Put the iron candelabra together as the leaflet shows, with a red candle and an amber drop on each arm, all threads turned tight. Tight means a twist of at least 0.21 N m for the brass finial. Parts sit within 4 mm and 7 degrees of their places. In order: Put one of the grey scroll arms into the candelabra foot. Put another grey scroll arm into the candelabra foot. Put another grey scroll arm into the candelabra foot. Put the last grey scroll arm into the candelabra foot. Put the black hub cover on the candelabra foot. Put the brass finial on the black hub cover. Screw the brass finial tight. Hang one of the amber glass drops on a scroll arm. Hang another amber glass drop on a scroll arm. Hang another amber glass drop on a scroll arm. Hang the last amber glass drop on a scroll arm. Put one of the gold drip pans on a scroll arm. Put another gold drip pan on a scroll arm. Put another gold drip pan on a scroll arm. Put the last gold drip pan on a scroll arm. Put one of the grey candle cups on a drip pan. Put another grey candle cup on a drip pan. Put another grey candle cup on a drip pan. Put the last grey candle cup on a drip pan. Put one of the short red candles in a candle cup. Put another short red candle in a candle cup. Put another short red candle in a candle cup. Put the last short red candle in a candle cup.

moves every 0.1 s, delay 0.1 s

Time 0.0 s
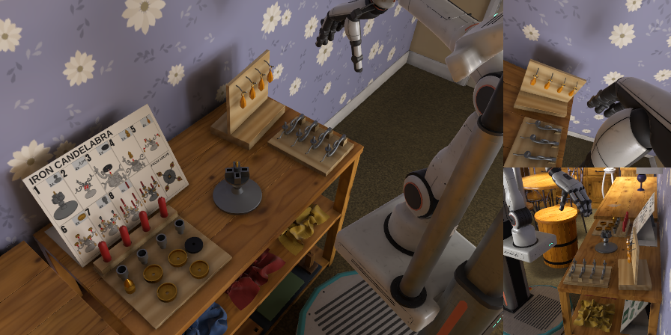C547 R568691542501600499444501583136t521485675i530648677m506649678r482650673l460647646e624637421

hold
B500505505
B500517517
B499532533
B498545546
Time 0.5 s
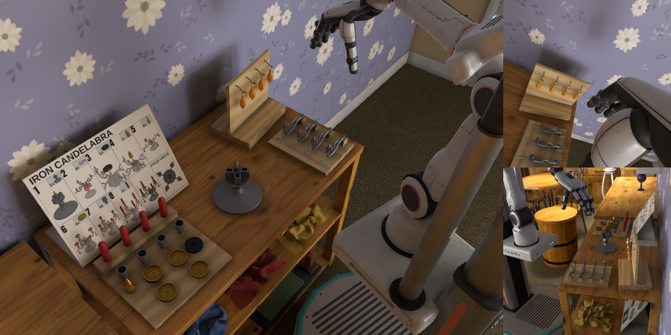C547 R561691538500600499441501581136t521485675i530648677m506649678r482650673l460647646e622637419

R498499497 B497553553
B497555556
B498551552
B498543544
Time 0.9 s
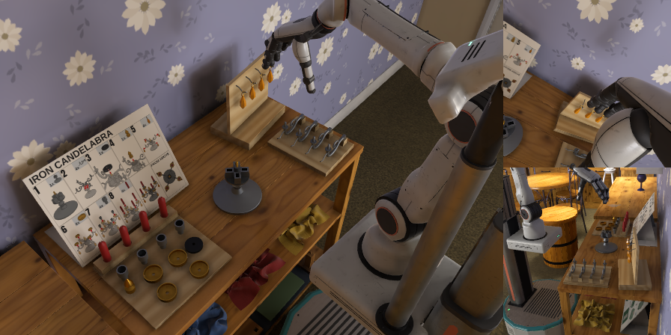C547 R529691514501600499430501572136t521484675i530648677m506649678r482650673l460647646e606637405

B499529531
B499513515
hold
hold
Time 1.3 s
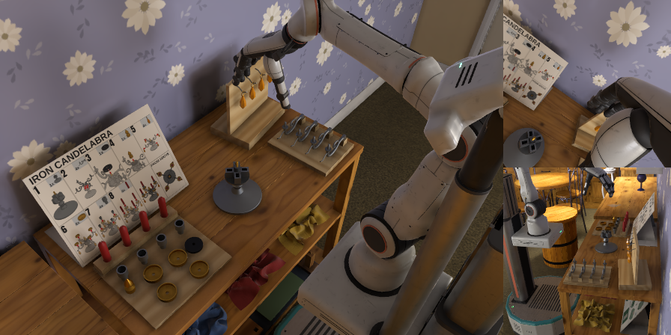C547 R510691496502600500424501565136t521484675i530648677m506649678r482650673l460647646e597637395

hold
hold
hold
hold
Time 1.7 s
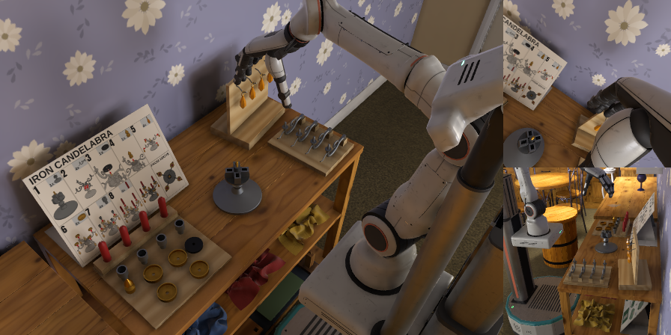C547 R510691496501600500424501565136t521484675i530648677m506649678r482650673l460647646e597637395

hold
R501503500e500503500
R501510500e500510500
R500518500e500517500
R500524500e500520500
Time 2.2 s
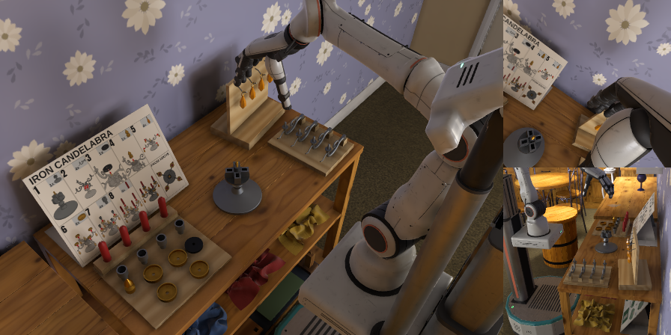C547 R510693496501600500424501565136t521484675i530648677m506649678r482650673l460647646e597638395

R500525500e500520500
R501521500e500520500
R501518500e500520500
R501519500e500520500
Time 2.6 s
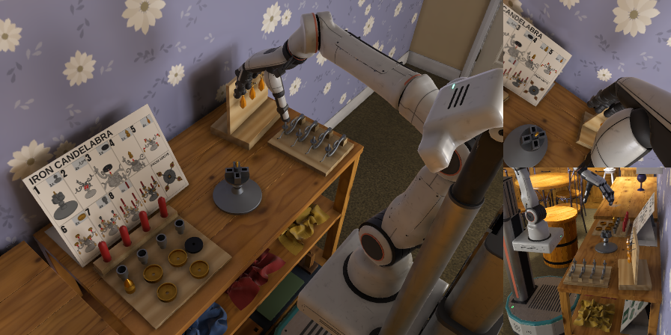C547 R510703496501600500424501565136t521484675i530648677m506649678r482650673l460647646e597647395

R500519500e500520500
R500517500e500520500
R501510500e500517500
R501503500
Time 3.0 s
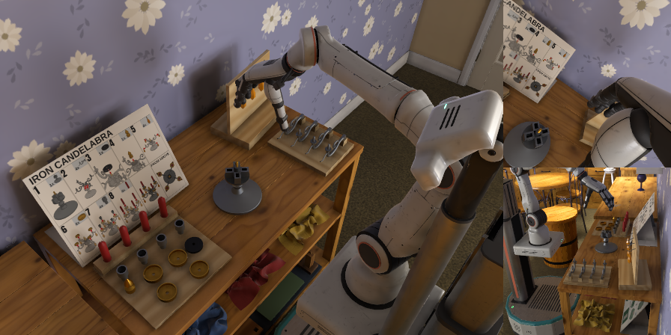C547 R510711496501600500424501565136t521484675i530648677m506649678r482650673l460647646e597656395

hold
hold
hold
hold
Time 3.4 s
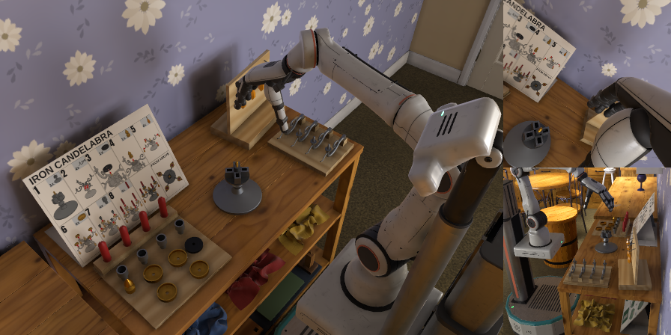C547 R510713496501600500424501565136t521484675i530648677m506649678r482650673l460647646e597658395

hold
Ri501500500r500491501l500499501
Ri502500500m501500500r500454496l502475509
Ri503500500m503500500r502415462l507431500
Rr503427433l510414462
Rr503463435l506444435
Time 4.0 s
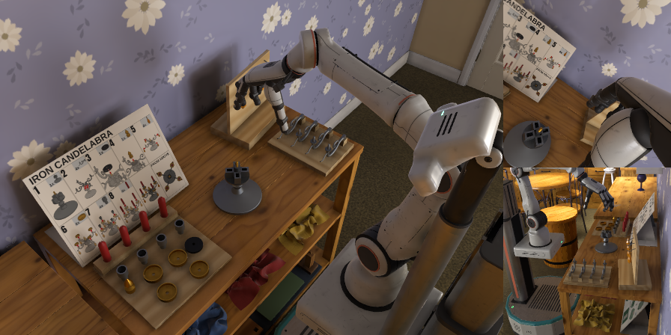C547 R510713496501600500424501565136t521485675i532648677m507649678r483593663l463611655e597658395

Rr501493467l503482448
Rr501499492l500500479
Rr500500497l501500496
R501496501500501500500t500505501i501492501m500495500r500501494l500501495
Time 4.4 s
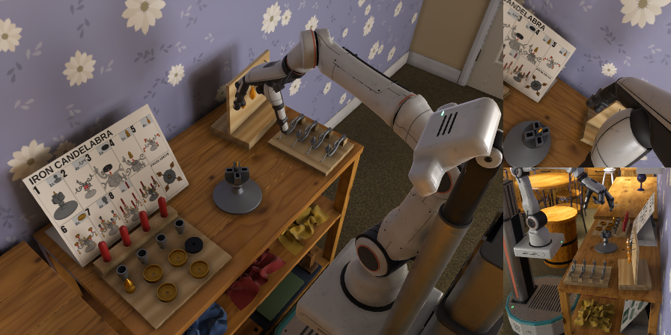C547 R510713496501600500424501565136t521484675i533648677m509649678r486556600l470554590e597658395

R502487502500503500500t500510501i501487501m500489500
R505482506499509501500t500512501i500487500m500488500
R511484514499518502500t500513500i500489500m500488500
R515489519499524502500t500512500i500488500m500488500
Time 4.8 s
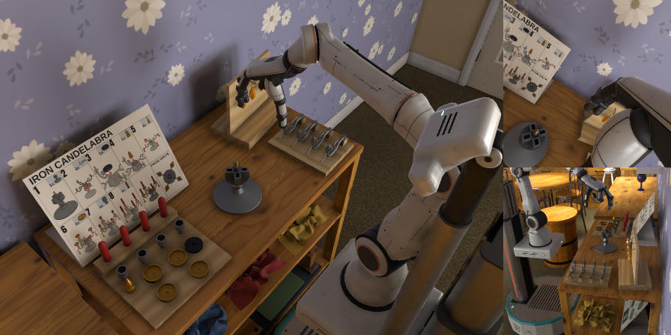C547 R511708498500600499428501570121t522494677i534635678m509639678r486557594l469555585e597658395

R516496520499526502500t500512500i500488500m500488500
R516501521499528502500t500513500i500488500m500488500
R516505522500528501500t500512500i500488500m500488500
R516508522500528501500t500511500i500488500m500488500
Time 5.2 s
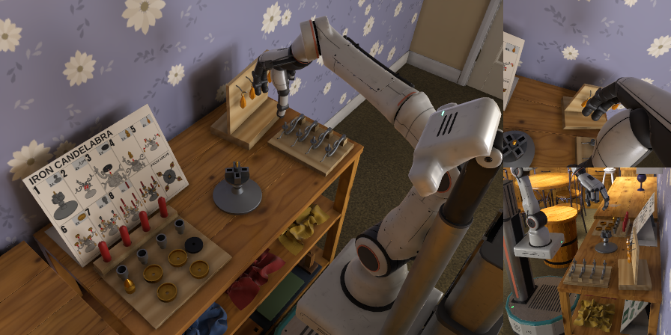C547 R518706506495600498461500592089t522511677i534619678m508623678r486557594l469555585e597658395

R516510521500529502500t500510500i500488500m500488500
R516511521501529502500t500510500i500488500m500488500
R517513522501530501500t500509500i500488500m500488500
R517515523501530501500t500509500i500488500m501488500
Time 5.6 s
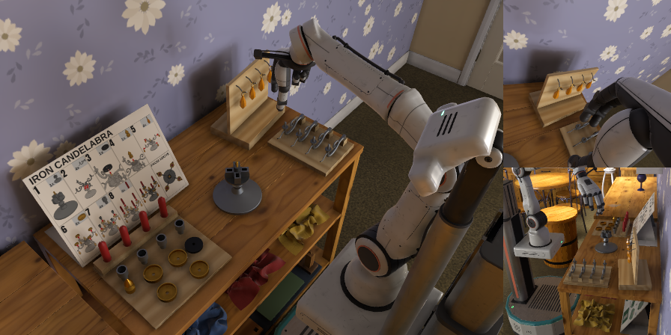C547 R525710516491600500504500600059t522524677i534603678m508607678r486557594l469555585e595657399

R517517523502531501500t500510500i500488500m501488500
R517518522502531501500t500510500i500494500m500488500
R517518522502530501500t500511500i500496500m500494500
R517519522502531501500t500501499i500498499m500499499l501500499
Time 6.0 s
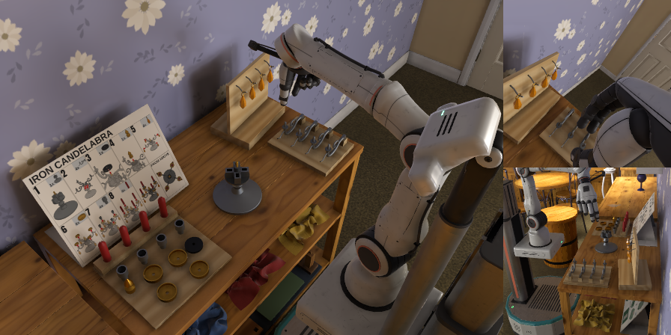C547 R531715525489599506543499590035t522535677i534590678m509593678r486557594l469555585e589656407

R516521522502531500500t500510497i499493498m500494498r500500497l501501497
R516522522502530500500t500503500i500499500m500498500r501500500l501500500
R517523523502531500500t500501501r500500501l500500501
R517523523502531500500t499500502
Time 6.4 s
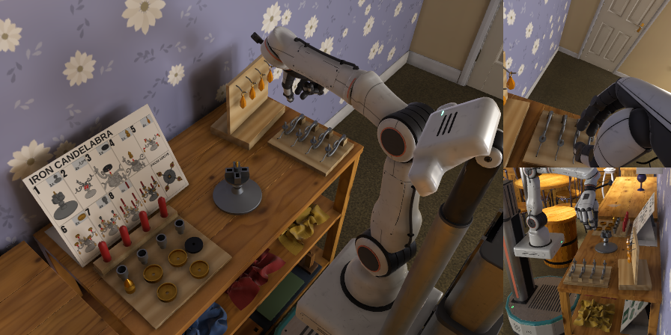C547 R539725536492599515582498557018t522546675i533584677m509585677r486557592l470556583e580657419

R516525522502531500500t500506499i500497499m500497499r500500499l500500499
R515526522503530499500t500502500i500501500m500501500r499500500l501500500
R515527522503530499500r500500501
R515527522502530499500m500502501r500500501
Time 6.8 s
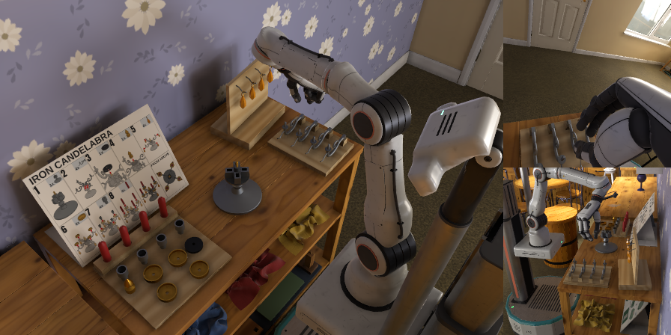C547 R547735546500598521599497513016t522548676i534585677m509585677r486557593l470556584e570662437

R515528521502528499500
R514530520502527499500
R513531519502525499500
R512533518502523499500
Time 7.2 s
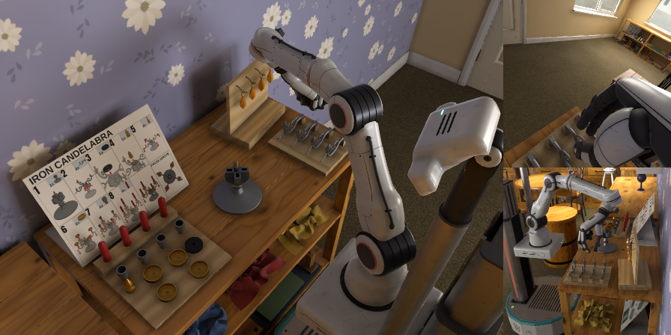C547 R554747556511597522595496469020t521546677i534587678m509587678r486557594l470555585e562674457

R511535516502521499500
R509534513501516499500
R506527507501509499500
R503517502501504500500
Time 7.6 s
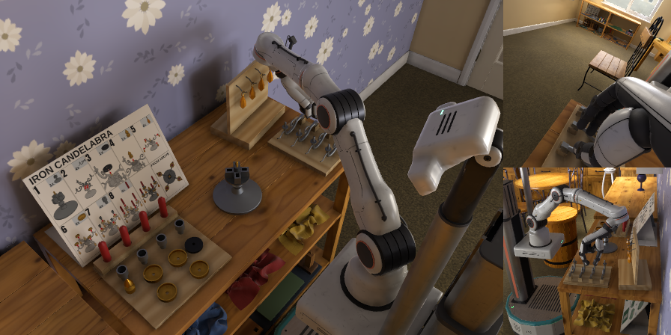C547 R559763563520596519580495440020t521546677i534587678m509587678r486557594l470555585e559690473

R500506500
hold
hold
hold
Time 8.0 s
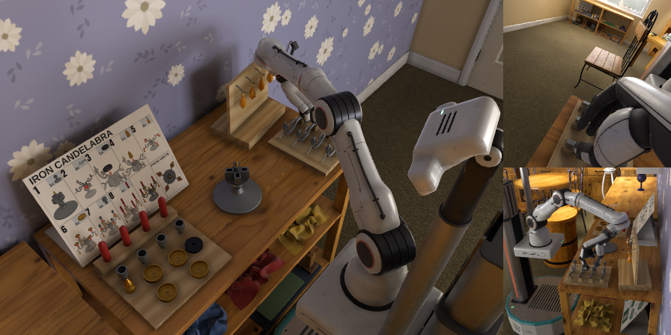C547 R559768564521596519578495437020t521546677i534587678m509587678r486557594l470555585e559693475

hold
hold
R501498498
hold
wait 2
